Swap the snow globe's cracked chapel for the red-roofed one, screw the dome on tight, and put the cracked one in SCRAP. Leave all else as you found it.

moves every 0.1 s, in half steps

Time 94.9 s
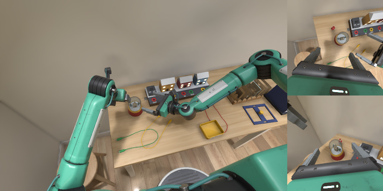C554 R502665361420532550554502584110e624605364 L470650352510593535599496484098e440635251

R465568493497522492500 L545542552470520509500
R475566494499520494500e440548464 L546542551471520511500e528492605
R486558497500516496500e457540468 L545540552472518513500e519472599
R495550496500512496500e470534474 L542538549474516511500e516460594
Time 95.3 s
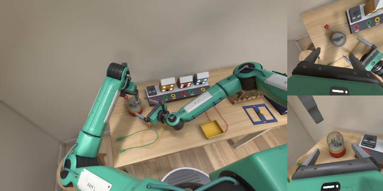C554 R495679360429536561565500576110e611615357 L479659363505599513596499471098e446634273

R501530497498508497500 L535532542478514509500e515460580
L526524531484518508500e512466561
L515512517492552505500
L505502504499590503500
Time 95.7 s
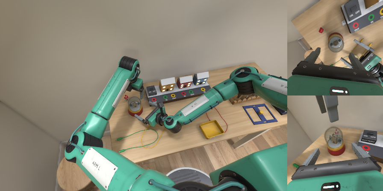C554 R495683360432538563568500573110e609618355 L484665370500600500588500452098e448626286

L501496497501612502500
L502496496501608502500
L504498500500570500500
hold
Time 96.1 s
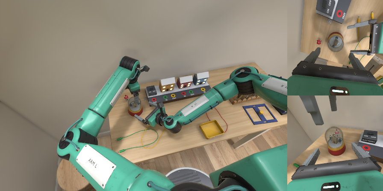C554 R495683360432538563568500574110e609618355 L484665370500600500537500407098e445621287

L502498499
hold
hold
hold
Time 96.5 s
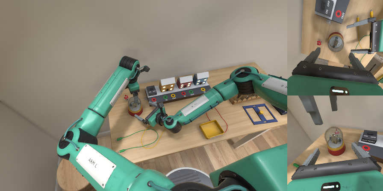C554 R495683360432538563568500574110e609618355 L484665370500600500535500406098e445621287

R503498498 L505496497
R503496498 L504496495
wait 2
R503498498
hold
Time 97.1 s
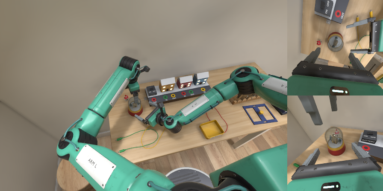C554 R495683360432538563568500574110e609618355 L484665370500600500536500407098e445621286

R499502503 L503502498500506500500
R490510511 L505514497500514500500
R481518519 L505526497500522500500
R474524523 L506536499500530500500
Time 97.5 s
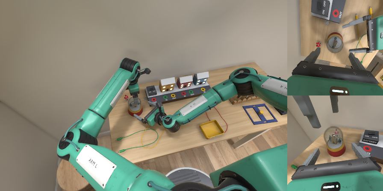C554 R493685362432538563568500574110e608619354 L485668369500600500527500404098e445621286

R473528524 L504538500500534500500
R475528525 L506538499501534502500
R479524520 L503534498501534502500
R483522518 L503534498500534500500
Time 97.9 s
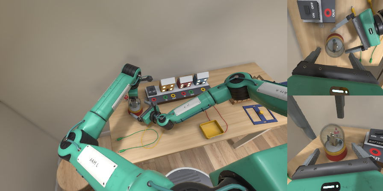C554 R487691367432538563568500573110e603622350 L485676369500600500502500400098e445623285

R487520513 L502530499500534500500
R490518511 L503530498500534500500
R493518507 L503530498500534500500
R493516507 L502530499500534500500
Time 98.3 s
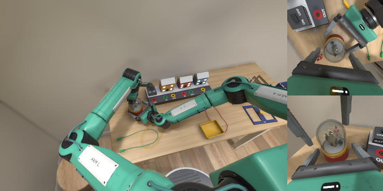C554 R484695370432538563568500574110e600625347 L485683369500600500477500403098e446624285

R493516507 L502526499501530502500
R493516507 L502520499503524501500
R496512505e493516485 L503512498500516500500
Re499512491
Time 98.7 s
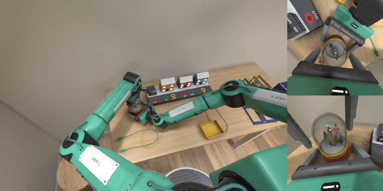C554 R482699372432538563568500573110e598628344 L485688369500600500460500408098e446624285

L504498500500502500500
hold
L502498499
R502498499500500500460 L501498497500500500474
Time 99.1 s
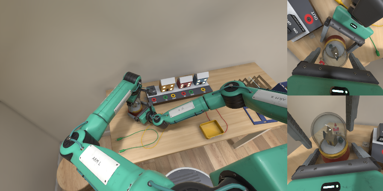C554 R482699372432538563568500573110e599628344 L486689369500600500459500409098e446624285

R502498499500500500460
R502496499500500500460
R504498502500500500490
R504498502501500502490
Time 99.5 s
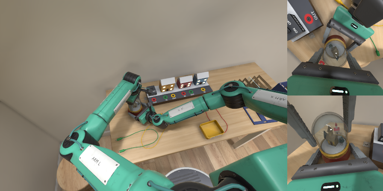C554 R482699371432538562567500574095e598628344 L485689369501600500459500409080e446624285

R504498502501500502490
L503496498500488500500e506510501
L503496498500464500500
L503496498500434500500
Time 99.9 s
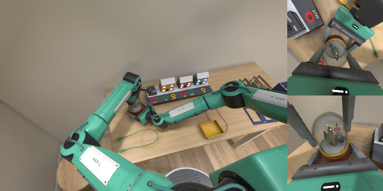C554 R482699371430537561566500575095e599628344 L485689369500600500468500405080e446626285

L503496498500404500500
L503496498500388500500
R504498502500504500500 L502496496500384500500e518530496
L502496496500384500500
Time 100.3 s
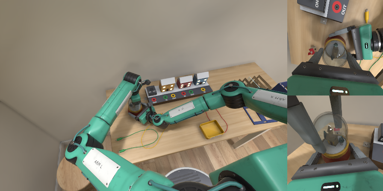C554 R482699371431537562567500574095e599629344 L485688370500600500540500409080e449630284

L502498496500384500500
L502498496499384498500
R504498502 L502498496501384497500
L502498496500382500500e527534495
